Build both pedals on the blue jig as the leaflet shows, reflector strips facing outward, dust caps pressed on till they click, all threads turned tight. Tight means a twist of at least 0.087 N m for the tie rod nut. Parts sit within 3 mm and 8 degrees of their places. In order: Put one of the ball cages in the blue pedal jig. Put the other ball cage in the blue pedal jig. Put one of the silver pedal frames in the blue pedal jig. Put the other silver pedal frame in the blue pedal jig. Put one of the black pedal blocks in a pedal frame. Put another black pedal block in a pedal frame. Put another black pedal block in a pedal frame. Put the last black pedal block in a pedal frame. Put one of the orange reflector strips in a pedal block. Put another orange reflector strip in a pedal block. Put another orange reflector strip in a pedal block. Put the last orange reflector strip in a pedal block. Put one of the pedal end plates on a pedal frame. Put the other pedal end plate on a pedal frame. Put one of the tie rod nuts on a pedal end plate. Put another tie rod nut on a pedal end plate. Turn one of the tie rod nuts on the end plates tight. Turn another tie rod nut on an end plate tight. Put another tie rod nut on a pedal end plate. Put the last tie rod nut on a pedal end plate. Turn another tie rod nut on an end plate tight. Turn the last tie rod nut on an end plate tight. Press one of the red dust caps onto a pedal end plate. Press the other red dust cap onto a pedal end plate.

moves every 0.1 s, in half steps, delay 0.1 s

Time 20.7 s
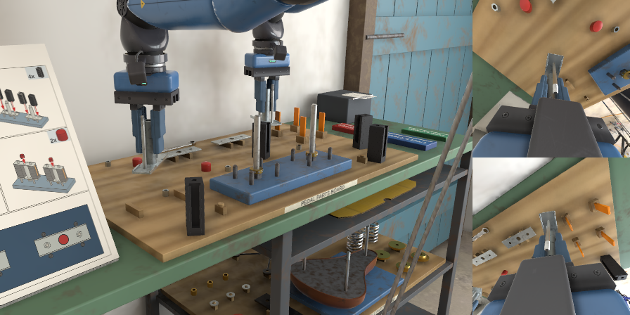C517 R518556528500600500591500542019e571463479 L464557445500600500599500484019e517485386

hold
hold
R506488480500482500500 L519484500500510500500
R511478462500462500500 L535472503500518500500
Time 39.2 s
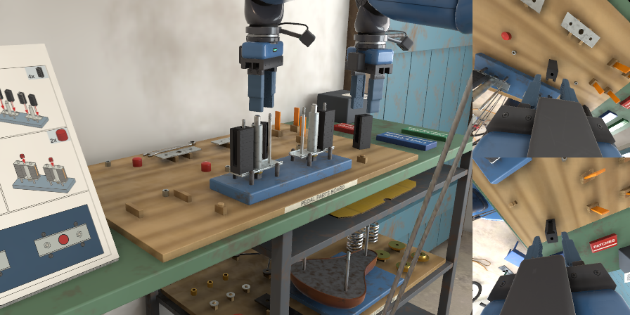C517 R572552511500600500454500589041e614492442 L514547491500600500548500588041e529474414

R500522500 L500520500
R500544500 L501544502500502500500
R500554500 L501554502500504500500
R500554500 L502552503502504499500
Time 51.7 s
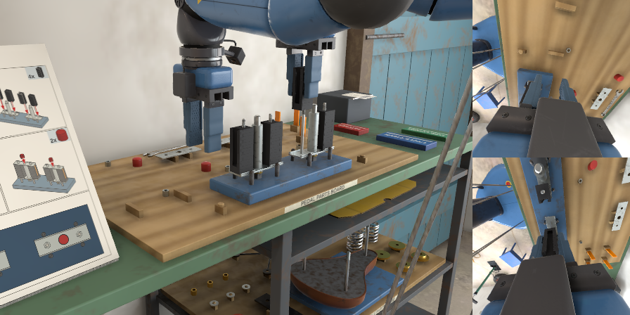C517 R530537466500600500432500573027e605491439 L487553440500600501433499575038e531491373

R502502499
hold
hold
R500520500
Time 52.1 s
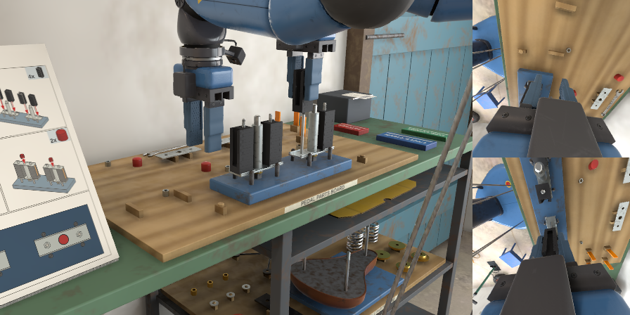C517 R531537466500600500432500573027e605491439 L487553440500600501433499575038e531491373

R500540500
R500548500
R500550500501500502500
R502550499
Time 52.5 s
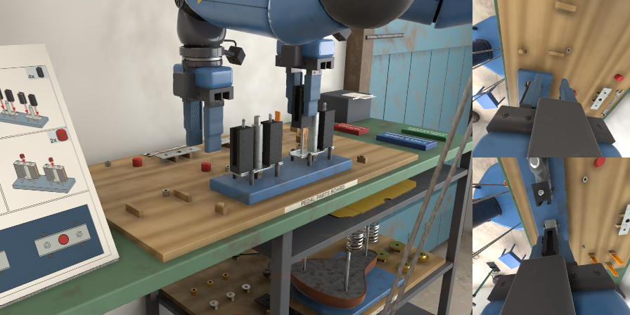C517 R530546466500600500432500573027e605491438 L487553440500600501433499575038e531491373

R502548499
R500542500
R500534500500500500511
R500518500
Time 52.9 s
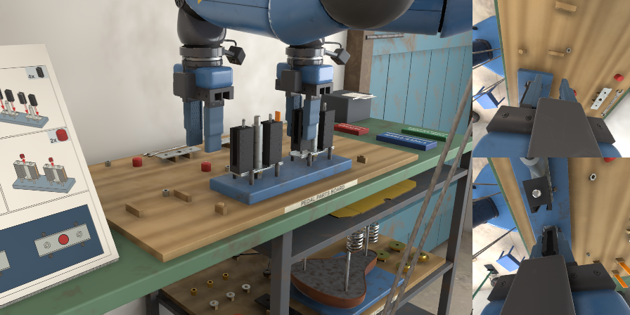C517 R531556466500600500432500573027e606491438 L487553440500600501433499575038e531491373

R500504500
hold
hold
hold
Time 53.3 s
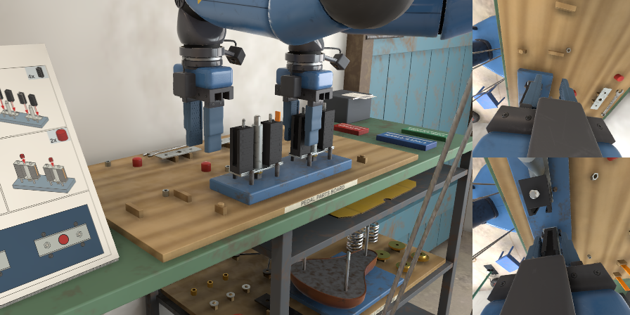C517 R531558466500600500432500573038e605491438 L487553440500600501433499575038e531491373

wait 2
R500466500 L481484481
R500434500 L461466459
R500420500 L444452439
R501422502500500500490 L434446428
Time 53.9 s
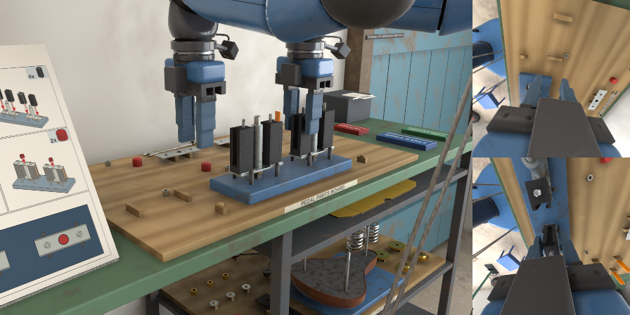C517 R531551466500600500432500573038e606491438 L483550436500600501433499575038e531491372

R503436515 L430442426
R505456533 L429442427
R511476564 L433446434
R516488597 L443454442
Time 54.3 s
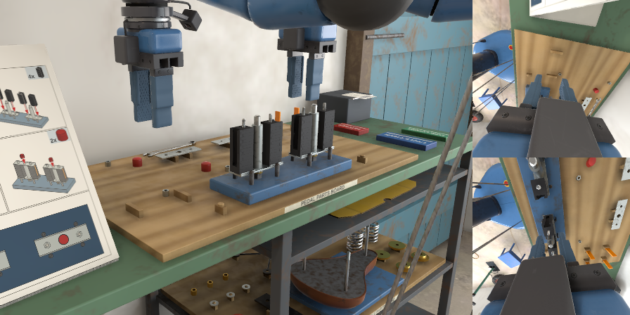C517 R531537469499600500432500573028e605491439 L468537420500600502433499575038e529491369

R518496612 L457466456
R519498614 L471476471
R520500616502502499500 L486488485
R519500614
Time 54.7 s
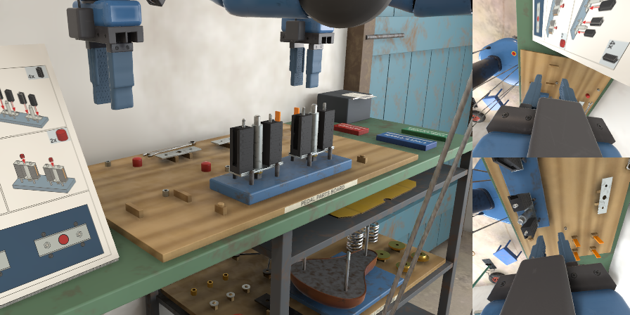C517 R535535492499600499432500573028e600489447 L458529410500600501433499575038e525491370

R519502609
R516508597
R511522569
R506536539
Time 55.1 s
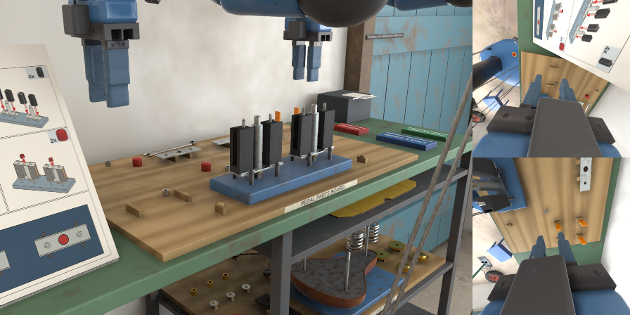C517 R539536516500600499432500574028e594485459 L458529410500600501433499575038e524491370

R503558515
R501570504
R500566500
R499548498
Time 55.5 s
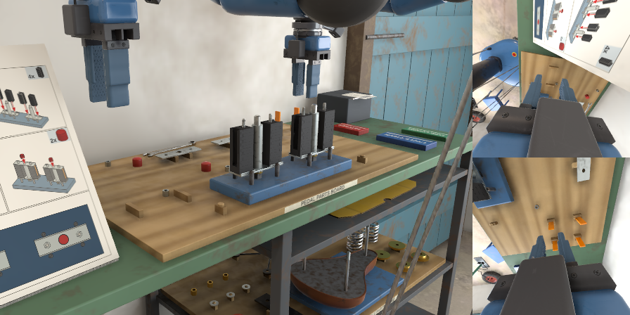C517 R540548521500600500432500574028e593483462 L458529410500600501433499575038e524491370

R499526498
hold
hold
hold
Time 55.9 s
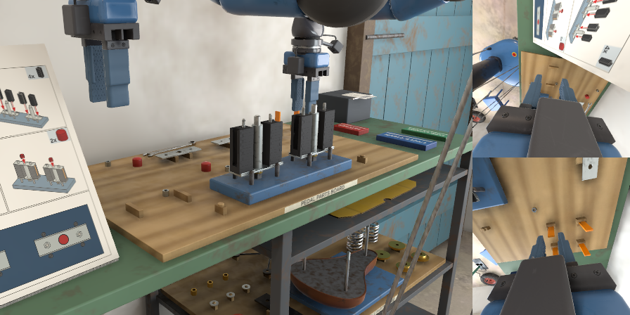C517 R540555521500600500432500574028e593483463 L458529410500600501433499575038e524491370

hold
hold
hold
R502520499500502500500
R501536497500502500483
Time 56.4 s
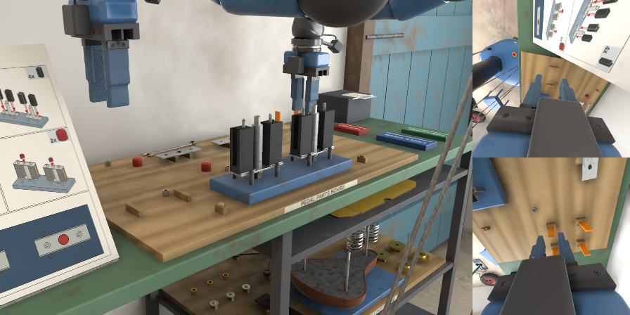C517 R540555521500600500432500574028e593483463 L458529410500600501433499575038e524491370

R499524498
R500506500
hold
hold
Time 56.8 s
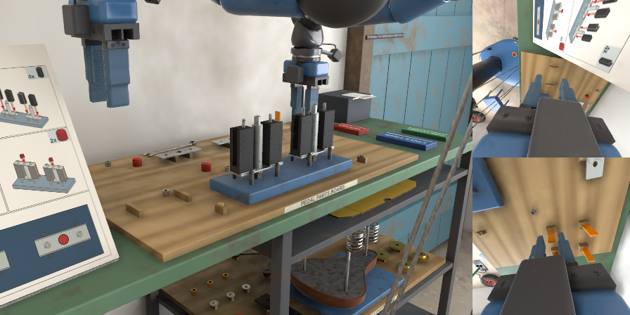C517 R540560521500600500433500574024e592483463 L458529410500600501433499575038e524491370

hold
hold
hold
R500464500500500500496
R500426500
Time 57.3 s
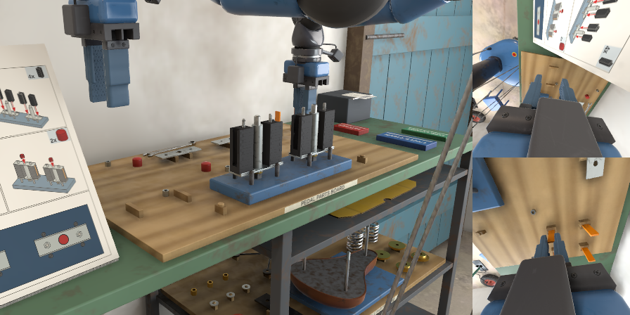C517 R540560521500600500433500574015e592483463 L458529410500600501433499575038e524491370

R499400498
R498388494
R491388479
R484402460
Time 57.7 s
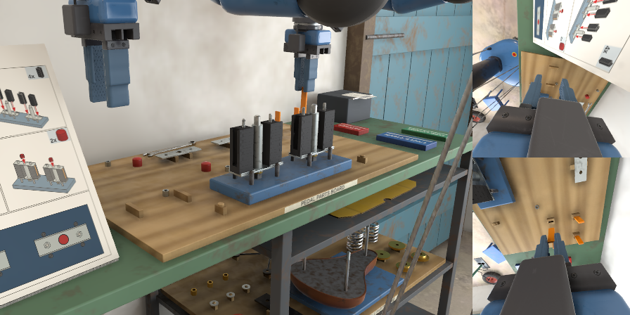C517 R539540521499600501433499574014e594484461 L458529410500600501433499575038e524491370

R470430431502500503500
R459454407508500509500
R455476394511500510500
R450490387510500508500
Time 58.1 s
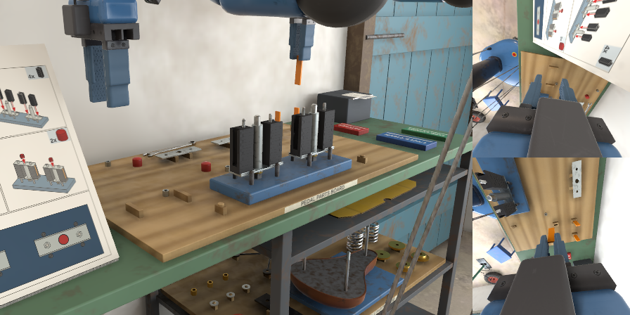C517 R533523507496600504433494574014e594486454 L458529410500600501433500575038e524491370

R449498385508500509500
R449500388508500509500
R450500390508500509500
R448500388508500509500
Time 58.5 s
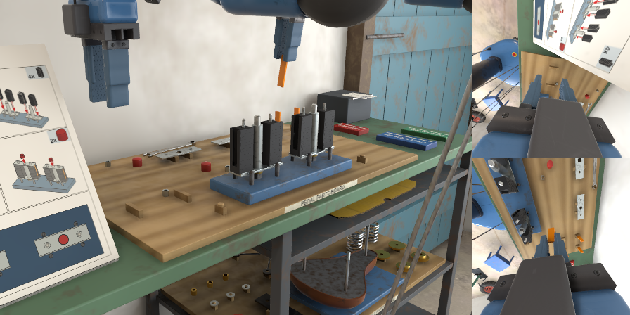C517 R522522482490599512434484573014e597489443 L458529409500600501433499575038e524491370

R450500387508500509500
R451502389508500509500
R452506393508500509500
R456510402508500509500
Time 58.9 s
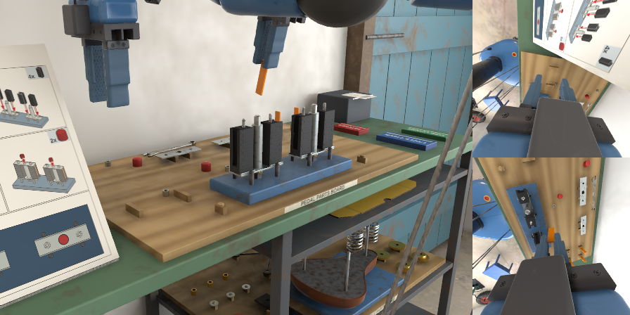C517 R511522458484597519436475572014e596489436 L458529410500600501433499575038e524491370

R469518430504500507500
R480522458
R491516479
hold
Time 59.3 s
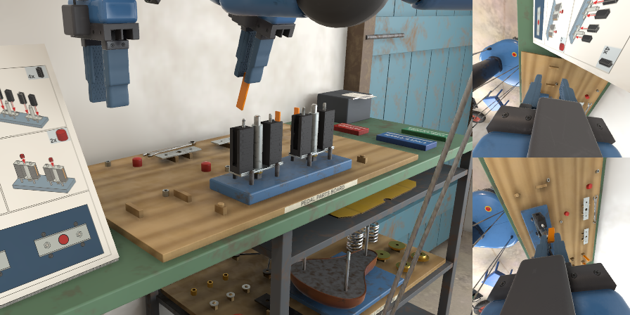C517 R504526442479595523437469571014e594488432 L458529409500600501433499575038e524491370

hold
hold
hold
hold
hold
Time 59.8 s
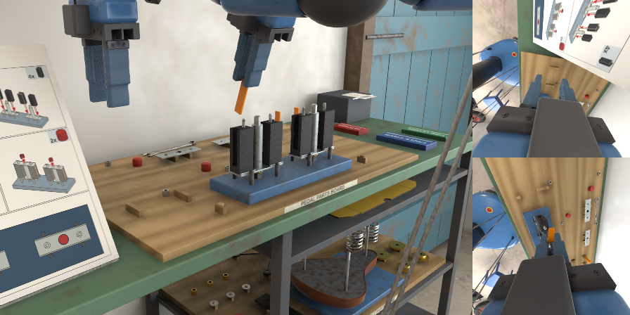C517 R504526441479595523437469571014e594488432 L458529410500600501433499575038e524491370

R495512484
R489524472500502500500
R492522477
R497512492
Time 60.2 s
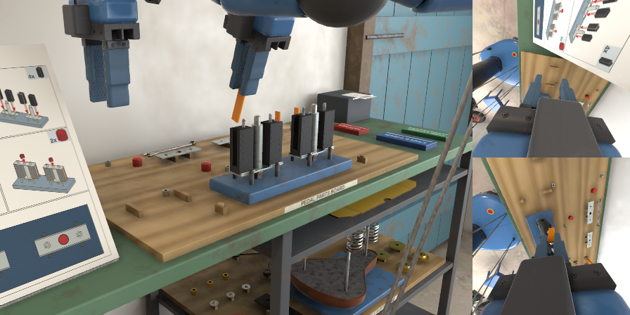C517 R502530437480595523437469572014e593488431 L458529410500600501433499575038e524491370

R500508500
R503508501
R504506502
R506502501
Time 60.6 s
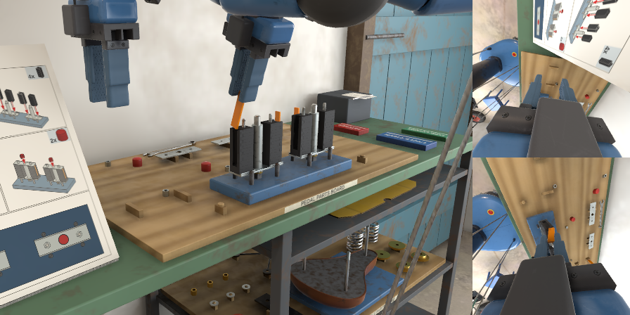C517 R502532437480595523437469572014e593488431 L458529410500600501433499575038e524491370

R506500498499500498500
R504500495497500495500
R498500501488502489500
R492502510479502483500
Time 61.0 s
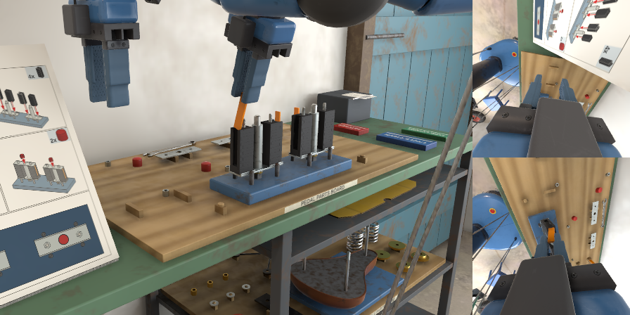C517 R503532436482596521437473572014e593488431 L458529410500600501433499575038e524491370

R489504512477500479500
R489508512477500479500
R491508508481500486500
R494508506487500492500
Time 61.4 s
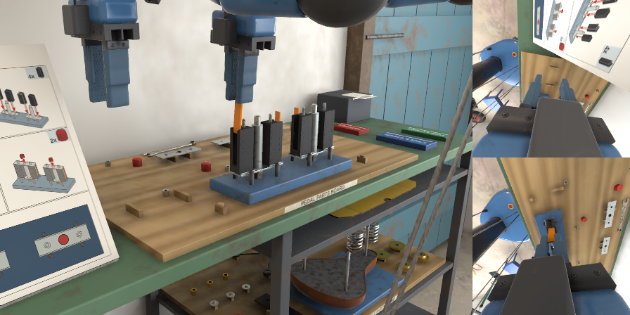C517 R501534439498600503435496576014e582484434 L458529410500600501433499575038e524491370

R499506503494500494500 L502498499
R500500500
hold
hold
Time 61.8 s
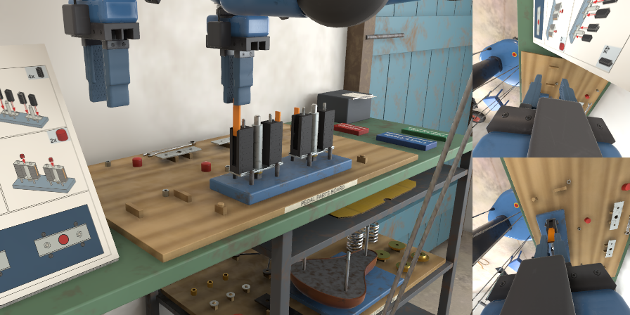C517 R500534439500600500435500576014e580483435 L458529410500600501433499575038e524491370

R500520500500498500500
R500542500
R500546500
R500538500501498502510
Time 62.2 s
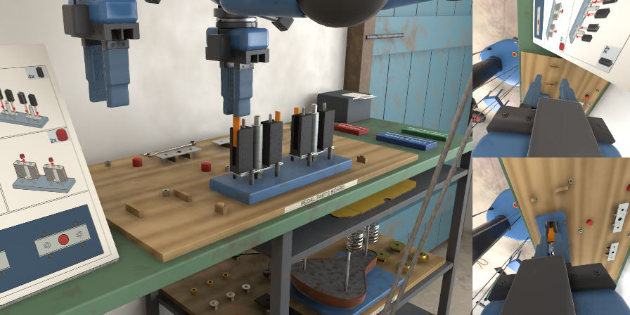C517 R500540439501600500434500575014e580483435 L458529410500600501433499575038e524491370

R500522500
R502508499
hold
hold
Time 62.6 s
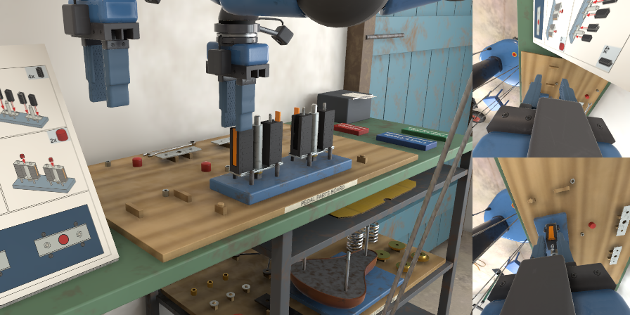C517 R501545439500600500433500575024e580483435 L458529410500600501433499575038e524491370

hold
R506476513
R517454530500500500504
R533456557
R548470585
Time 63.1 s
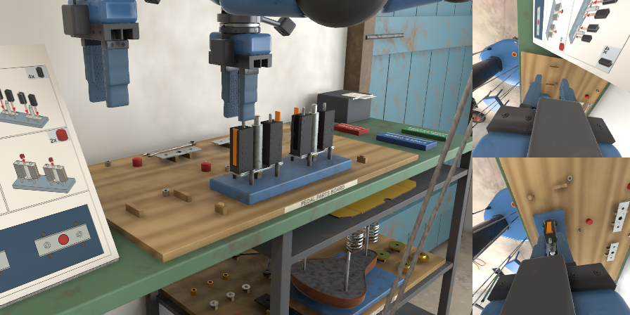C517 R502540442500600501433499575024e582484436 L458529409500600501433499575038e524491370

R557484599
R558494603
R559498605
R559500605
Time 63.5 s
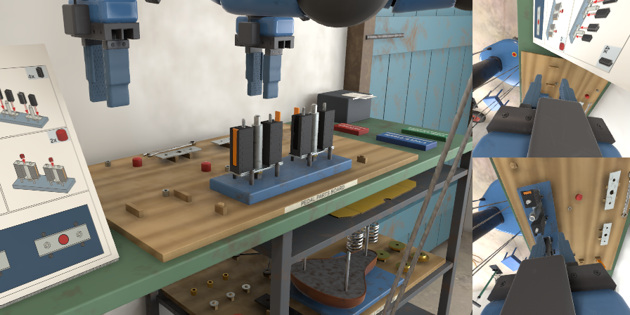C517 R513535463499600500433500575028e590487441 L458529410500600501433499575038e524491370

R558500603
R559500605
R559500605
R559500605
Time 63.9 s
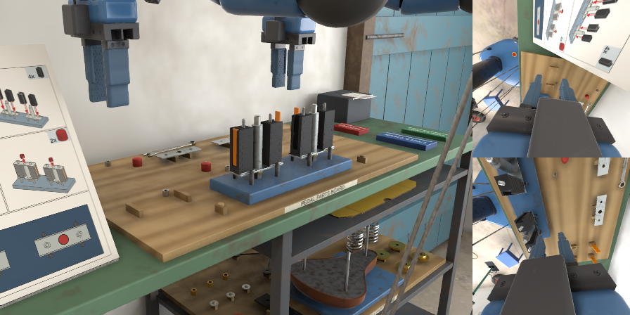C517 R526535486500600500433500575028e595488447 L458529409500600501433499575038e524491370

R559500605
R559500605502498499500
R556504604
R555510603
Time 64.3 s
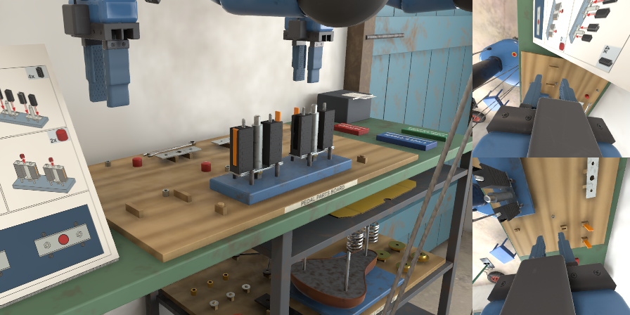C517 R539535509500600500433500574028e597487454 L458529410500600501433499575038e524491370

R550522587
R540536572
R528556554
R521570536
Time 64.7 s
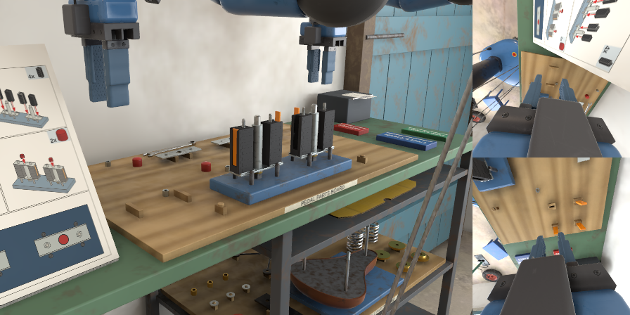C517 R550540528500600500433500574028e597484463 L458529410500600501433499575038e524491370

R510564520
R502548506
R500526500
hold
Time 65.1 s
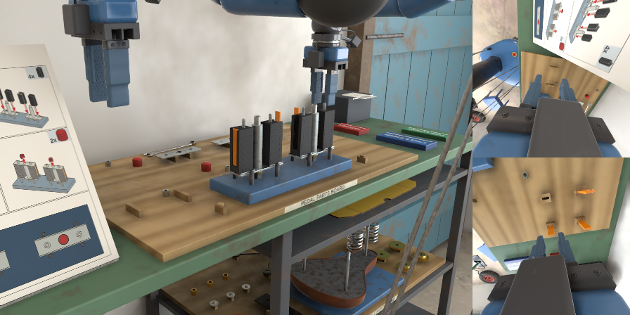C517 R553554533500600500433500574028e596482467 L458529410500600501433499575038e524491370

R500500500500500500500
hold
hold
hold
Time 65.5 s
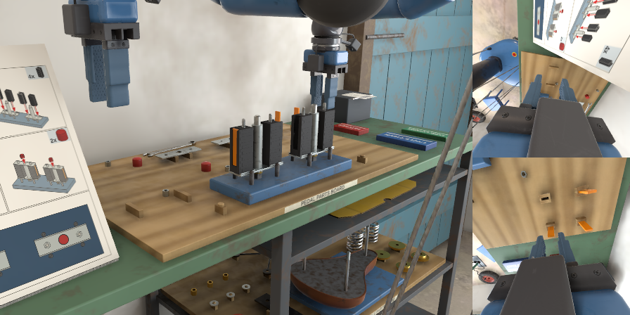C517 R553555533500600500433500574028e596482468 L458529410500600501433499575038e524491370

hold
R499518498
R499534496498500501483
R501526497
hold
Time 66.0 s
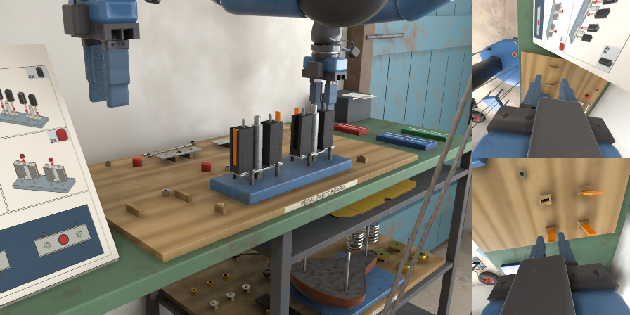C517 R552559533500600499433500574028e596482468 L458529410500600501433499575038e524491370

hold
hold
hold
R500500500500502500496
hold
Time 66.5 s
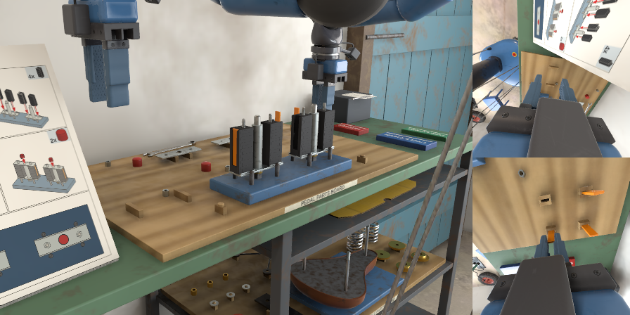C517 R552560533500600500433500574015e596482469 L458529410500600501433499575038e524491370

hold
R500462500
R500424500
R501396497
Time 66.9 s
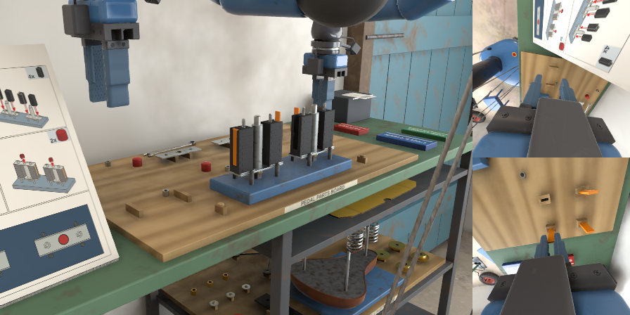C517 R552554533500600500433500575015e596482468 L458529410500600501433499575038e524491370

R498382494
R493388474500500500500
R486406452501500502500
R475432421506498506500
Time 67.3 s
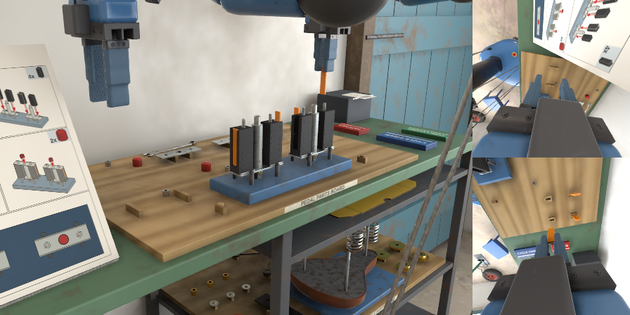C517 R551531529499600501433499575014e597483465 L458529410500600501433499575038e524491370

R465456399510500508500
R462478384511500510500
R462492379509500511500
R461500378509500511500
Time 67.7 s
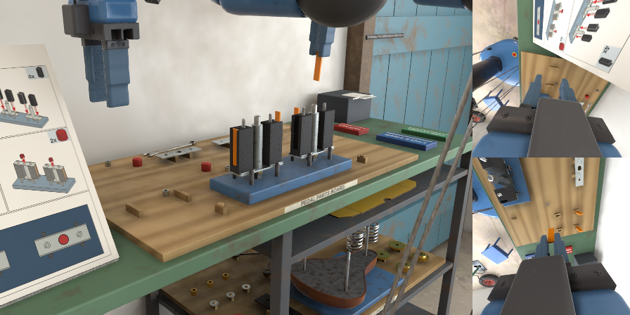C517 R544522507493599509434489574014e602489451 L458529410500600501433499575038e524491370

R460500380510500512500
R460500380510500512500
R459504381511500510500
R460510388511500510500
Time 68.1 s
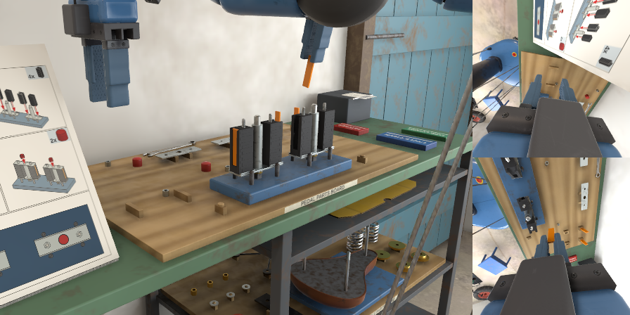C517 R535522481485597518435477573014e611492438 L458529410500600501433499575038e524491370

R468518399509498511500
R479528428505498508500
R487534458
R495524482498500501500
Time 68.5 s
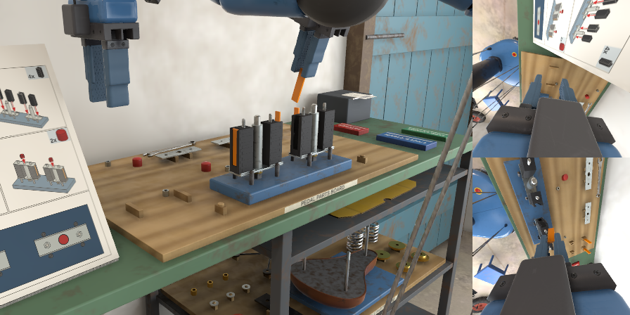C517 R529528462479595524436468570014e617492434 L458529409500600501433499575038e524491370

hold
R499500498
hold
hold
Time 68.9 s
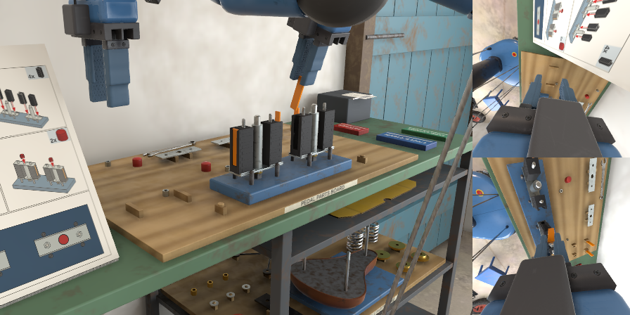C517 R529529461479595523437469571014e618492433 L458529410500600501433499575038e524491370

hold
R500500500
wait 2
R506502501500498500500
R511506502500496500500
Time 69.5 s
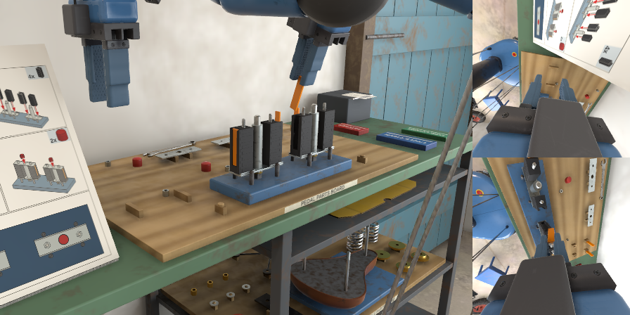C517 R529529461479595523436469571014e618492433 L458529410500600501433499575038e524491370

R510508501
R504510499
R503510501
R501508502
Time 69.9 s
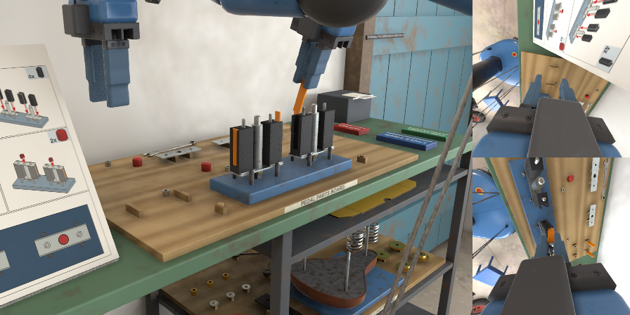C517 R530531461479595522435469570014e620492433 L458529410500600501433499575038e524491370

R501504502
R504502502
R506500498499500498500
R505500497497500495500
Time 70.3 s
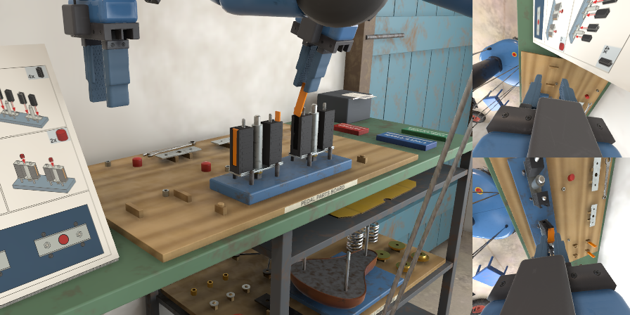C517 R531532462479595522435469570014e620492433 L458529410500600501433499575038e524491370

R498500501490500488500
R493502507481500481500
R488506510476500478500
R489508512476500478500
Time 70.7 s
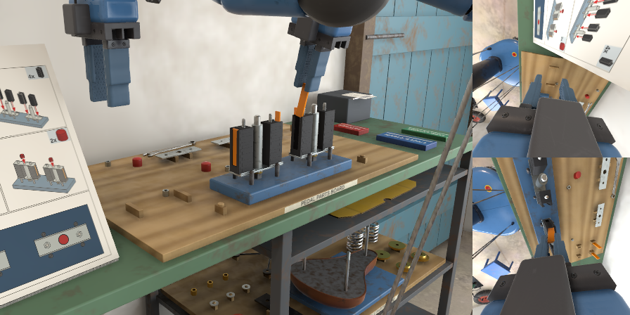C517 R531532462487598515433480572015e614492434 L458529409500600501433499575038e524491370

R491508508482500483500
R494508506489500490500
R498504501495500496500
R500500500
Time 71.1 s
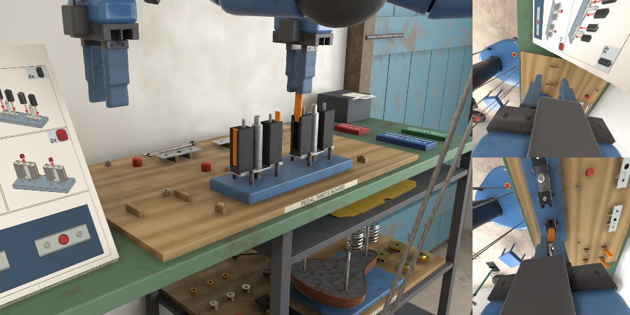C517 R528534464500600501432499573014e603491439 L457529410500600501433499575038e524491370

hold
hold
R500522500
R500542500
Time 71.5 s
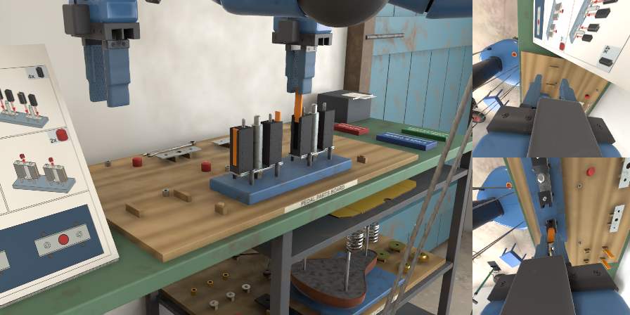C517 R528535464500600500432500573014e603491439 L458529410500600501433499575038e524491370

R500546500
R500538500500500500510
R502522499
hold
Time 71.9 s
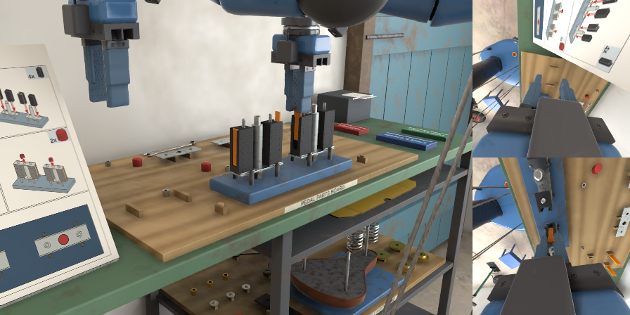C517 R528544464500600500432500573014e604491438 L458529410500600501433499575038e524491370

hold
hold
hold
hold
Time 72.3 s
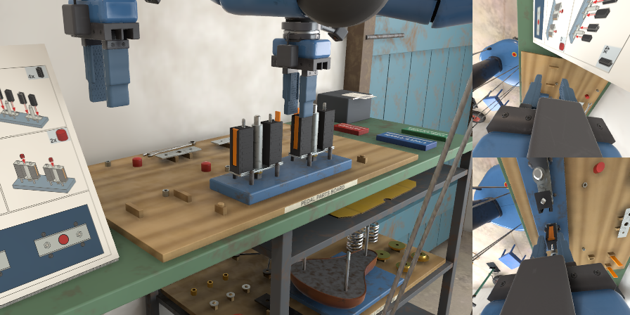C517 R529545464500600500432500573024e604491438 L458529410500600501433499575038e524491370

hold
R500476507
R499454520500500500504
R496456553
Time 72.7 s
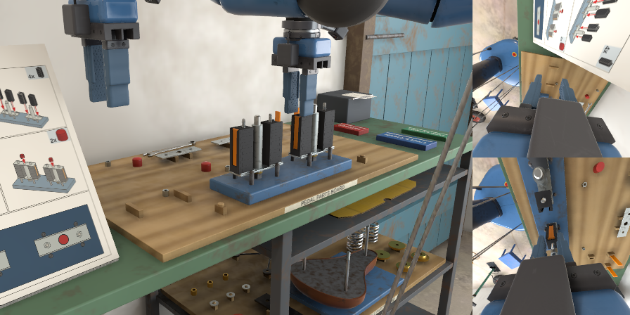C517 R529543465500600500432500573024e604491439 L458529410500600501433499575038e524491370

R497470588500502500500
R497484612
R496494622
R496500626
